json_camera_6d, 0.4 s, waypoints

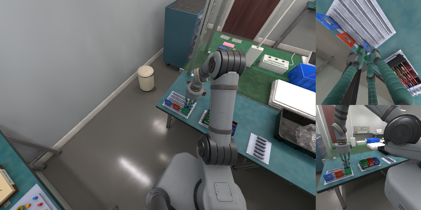R 224 3 863, 0 54 84, 56 -70 45, 22. Base. Camera 1584, 0 -54 -84
{"arm": {"position": [0.224, 0.003, 0.863], "rotation": [-0.831, -0.470, 0.298, 0.556, -0.701, 0.446], "gripper": 0.022}, "base": [0.000, 0.000, 0.000]}

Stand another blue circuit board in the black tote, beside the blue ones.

{"arm": {"position": [0.224, 0.012, 0.877], "rotation": [-0.831, -0.470, 0.298, 0.556, -0.701, 0.446], "gripper": 0.000}, "base": [0.000, 0.000, 0.000]}
